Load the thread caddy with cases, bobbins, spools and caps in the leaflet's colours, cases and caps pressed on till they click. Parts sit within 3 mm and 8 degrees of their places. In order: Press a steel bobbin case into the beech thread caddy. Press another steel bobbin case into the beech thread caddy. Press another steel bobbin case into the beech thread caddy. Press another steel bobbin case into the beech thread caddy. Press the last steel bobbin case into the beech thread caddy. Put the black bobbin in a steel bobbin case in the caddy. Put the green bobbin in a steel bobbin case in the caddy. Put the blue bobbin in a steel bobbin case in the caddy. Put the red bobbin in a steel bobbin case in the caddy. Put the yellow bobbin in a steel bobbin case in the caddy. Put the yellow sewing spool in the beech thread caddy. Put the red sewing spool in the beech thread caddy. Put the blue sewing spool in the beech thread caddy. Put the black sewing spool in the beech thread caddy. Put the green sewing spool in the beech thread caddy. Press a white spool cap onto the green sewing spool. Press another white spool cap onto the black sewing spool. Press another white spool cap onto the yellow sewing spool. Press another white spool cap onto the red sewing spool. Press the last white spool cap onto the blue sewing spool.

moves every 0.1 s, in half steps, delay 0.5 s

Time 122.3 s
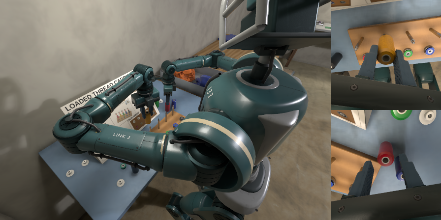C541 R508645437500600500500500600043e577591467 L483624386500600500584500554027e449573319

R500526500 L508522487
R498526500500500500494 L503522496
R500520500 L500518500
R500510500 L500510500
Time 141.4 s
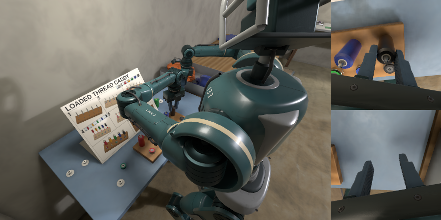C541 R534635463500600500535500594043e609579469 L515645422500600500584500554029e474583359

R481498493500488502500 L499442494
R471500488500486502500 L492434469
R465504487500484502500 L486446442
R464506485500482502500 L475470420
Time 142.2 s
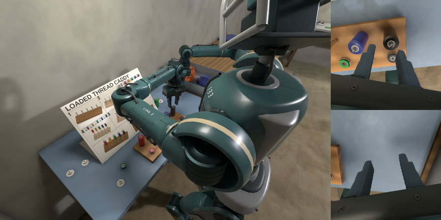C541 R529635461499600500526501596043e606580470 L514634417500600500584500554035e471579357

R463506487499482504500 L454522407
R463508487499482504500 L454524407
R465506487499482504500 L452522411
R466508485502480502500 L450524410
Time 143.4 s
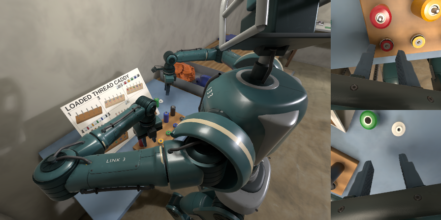C541 R505640452494600498482501598043e582584470 L483643356500600500584500554035e448581290

R467512487502482502500 L437530427500498500500
R473514490500484502500 L448532440
R479512493500488502500 L459530458
R488506496500492502500 L477520479
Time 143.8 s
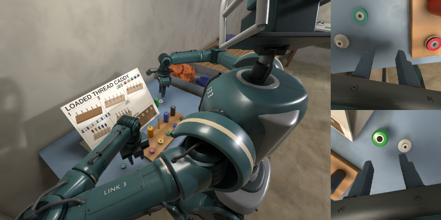C541 R498642450493600497470501596043e577585469 L472649341500600500584500554035e453580271

R496502497
hold
hold
hold
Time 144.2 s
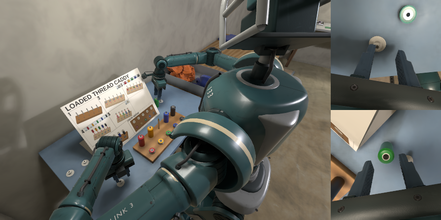C541 R492645447491600496458500591043e571587467 L459656326500600500584500554035e463579255

R500508502
R500516502
R500524500
R500528500500502500493
R500524502
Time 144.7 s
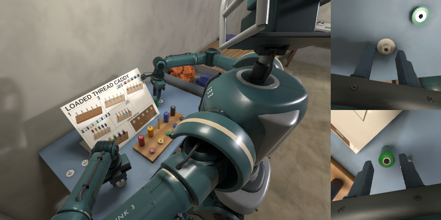C541 R491645447491599496456500590043e569587466 L457657325500600500584500554035e464579253

R500514502
R500508500
hold
hold
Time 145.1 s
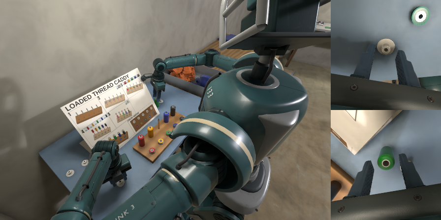C541 R491649447491599495456500590043e569589466 L457657325500600500584500554035e464579253

R500500500500500500483
hold
hold
hold
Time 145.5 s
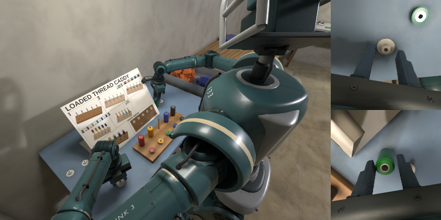C541 R491652447491599496457500590036e569590465 L457657325500600500584500554035e464579253

R502496498
R505474493500506500500
R508452485500512500490e503474506
R517440466500520498500
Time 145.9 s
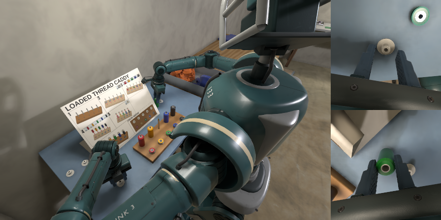C541 R491652447491599496457500590027e569590465 L457657325500600500584500554035e464579253

R525436447500524498500
R525440433500526500500
R518446426498528500500
R507452418498528498500
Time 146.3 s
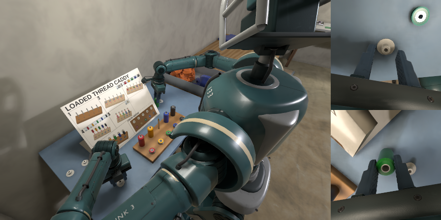C541 R491648446491599496460500592027e570588466 L457657325500600500584500554035e464579253

R498458415498526498500
R492462414498526500500
R488466412498528500500
R484472411500528498500e427480462
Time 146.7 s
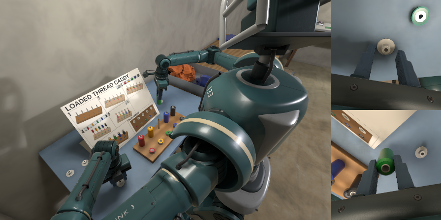C541 R496637436490599498475499597027e570584467 L457657325500600500584500554035e464579253

R481480415500526498500e429482458
R486498429500524500500e445498462
R491516448498520500500e465510473
R496516473e480506483
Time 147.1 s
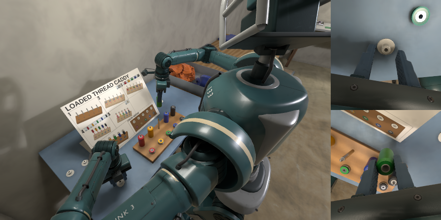C541 R496627418490599500495500600027e561581464 L457657325500600500584500554035e464579253

R497506492
hold
L500498500
R504502501
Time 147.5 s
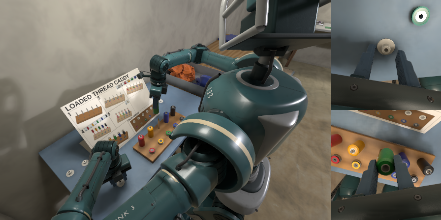C541 R492623400491600502515499599027e546578455 L457657325500600500584500554035e464579253

R515506496 L500506500
R525510491 L500514500
R519516495 L500514500
R508522499 L500510500500500500488
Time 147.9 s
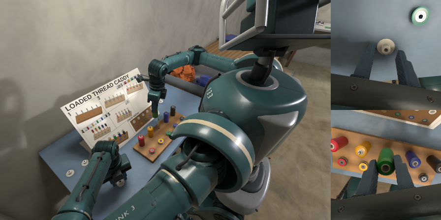C541 R491625396491600502520500598027e544579453 L457657325500600500584500554035e464579253

R500520500 L500510500
R500516500 L500510500
R500508500
hold
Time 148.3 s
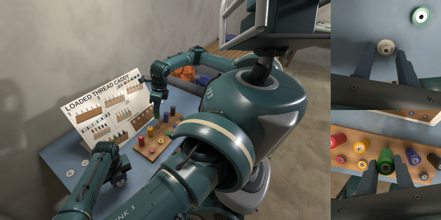C541 R495626395490600502519500598027e545581454 L457659325500600500584500554035e464580254

hold
hold
R502500502
hold
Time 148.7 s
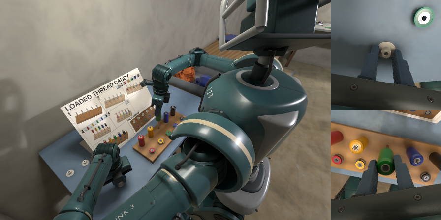C541 R495630395491600502520500598027e545582454 L457661325500600500584500554023e464580254

R502500502
R500502502
R500504500
R500504500502502500500
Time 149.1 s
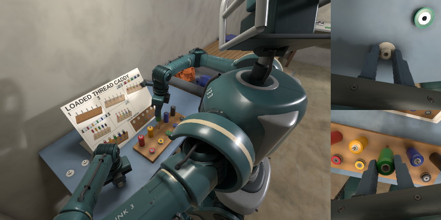C541 R495630395491600502519500598027e545583454 L457661325500600500584500554023e464580254

hold
hold
R500526500
R498554500
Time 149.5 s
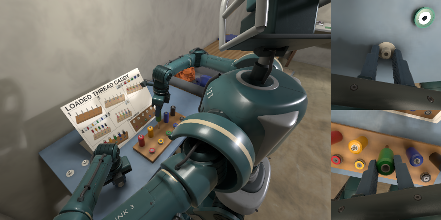C541 R495630395490600501519501598027e546583455 L457661325500600500584500554023e464580254

R498568500
R498564502
R498544502
R498524502
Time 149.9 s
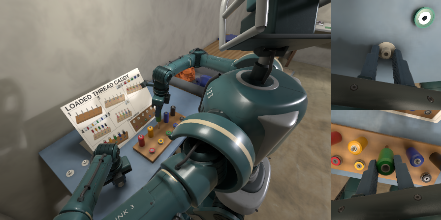C541 R495631395490599502520500598027e546584454 L457661325500600500584500554023e464580254

R498512502500500500510 L500502500500500500477
R498502502500500500508 L500500500
hold
hold
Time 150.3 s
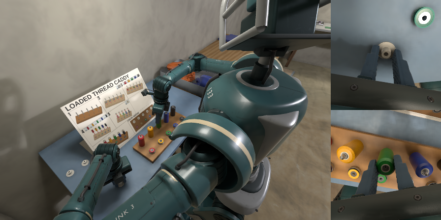C541 R496643395491600502520500598027e547590454 L457661325500600500584500554023e464580254

hold
hold
R500486500 L509490507e495492505
R500462500 L524472517
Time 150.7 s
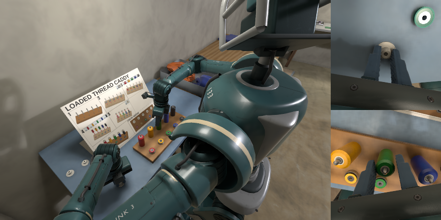C541 R495647395490600502520500598035e547591454 L457661325500600500584500554014e464580254

R500444512 L542458534
R502440531498502498500 L558452548
R503458555 L564452559
R502488575498504498500 L564454565
R502512585501504496500e550494531 L557458570e455498589
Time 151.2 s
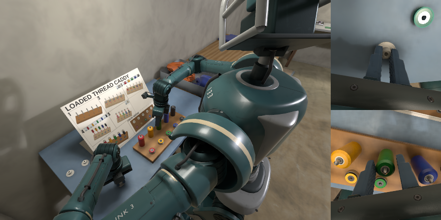C541 R495645395490600502520500598035e547591454 L458660325500600500584500555013e463580254

R502524587501504496500e549498527 L550460580e457494605
R502530585498504498500e547504523 L541460586e464492612
R503534583498504498500 L532462589
R503536583501504496500 L524464592500502500500
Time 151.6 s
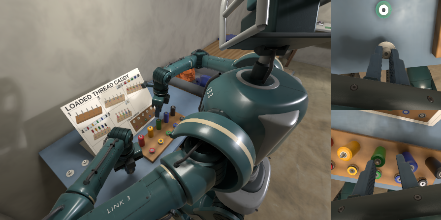C541 R495634402491600502521500598035e550585457 L470650335499600500584500555013e458580262

R503536581501504496500 L515466595
R503538581 L511468598
R501538581500502498500 L511472598
R501538583501504496500 L515480599
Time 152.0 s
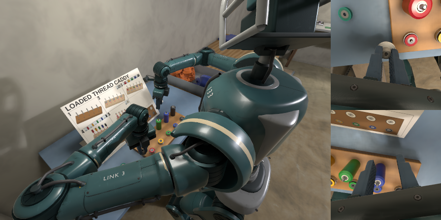C541 R496640423494600501524501597035e564585464 L482640355500600500584500555013e448578290

R501538581498504498500 L519490597e523490596
R502538571498504498500 L526504588e526498586
R502534557 L533522567e527510570
R501524536502502498500 L527528540e518514543
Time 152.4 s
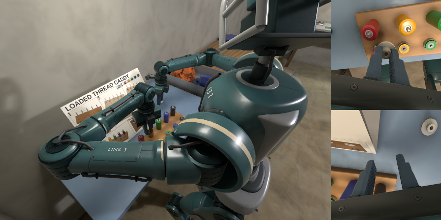C541 R497647438497600501526500596035e569587466 L485633373500600500584500554013e447577308

R500512516 L512514518
hold
hold
hold
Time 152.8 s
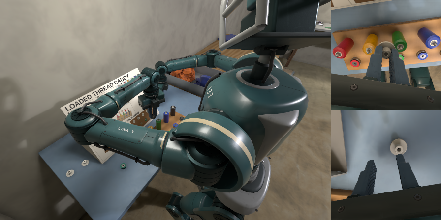C541 R498656457500600499529501596035e572590466 L490631396500600499584500554013e454576333

R500502500 L508506483
R500506500 L516510470
R500508500 L511514477
R500508500 L505514493
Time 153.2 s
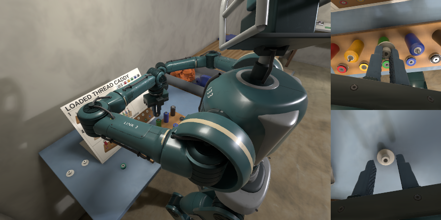C541 R498659460500600500530500596035e572591466 L493634400500600500584500554013e455577335

R500508500 L500516500
R500506500 L500518500
R500504498 L500520500
R500504498500500500488 L500518500
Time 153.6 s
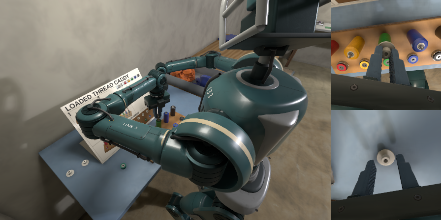C541 R498659460500600500530500596035e572591466 L495636396500600500584500554013e454578333

R498508500 L500510500
R498510502 L500500500
L500498500
hold
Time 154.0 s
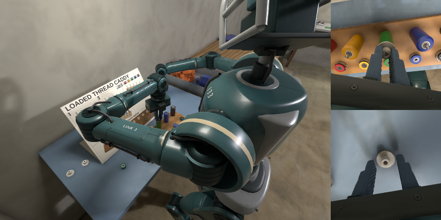C541 R498661460500600500530499596035e572592466 L495639395500600500584500554013e454580333

R500500500
hold
R500500500500500500477 L500498500500500500510
L500498500500500500508
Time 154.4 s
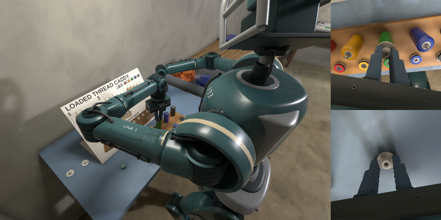C541 R497662460500600500530499596023e571592466 L495639395500600500584500554013e454580333

hold
hold
hold
hold
L498496498500500500513
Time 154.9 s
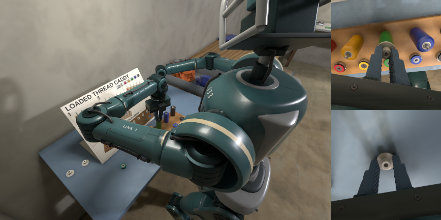C541 R497662460500600500530499596016e571592466 L495639395500600500584500554013e454580333

R502492498 L494480485500504500500
R503484492 L488464468502510500500
R506476483 L471466444504518499500
R510472473 L454480423504526499500e471486401
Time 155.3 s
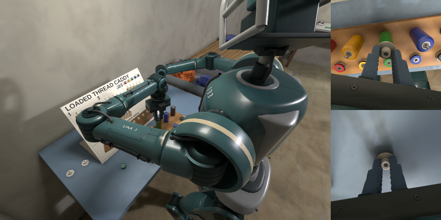C541 R497662460500600500530499596014e571592466 L495639395500600500584500554021e454580333

R510470469 L441494417504528501500e477488390
R513468467e509486505 L437502419504528501500
R515470464498500500500e507486505 L434508422504526501500
R515470464e507484505 L433512426504526501500
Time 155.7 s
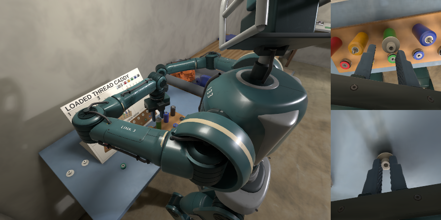C541 R498661460500600500530500596014e572592466 L494634392500600501586500551034e452577329

R515470464 L431514426504528501500
R513470463 L431514430506528501500
R513470463 L427518431506526501500
R513470463 L422518435504526501500
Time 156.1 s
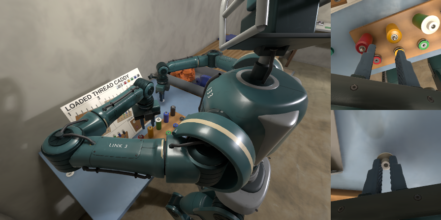C541 R500654453500600501530499595014e574589467 L482632375500600505594498533034e447575305

R513472463 L419520442504528501500
R515474464 L416522450506528501500
R515472464 L411524459506528501500
R515472464 L407524469504528501500
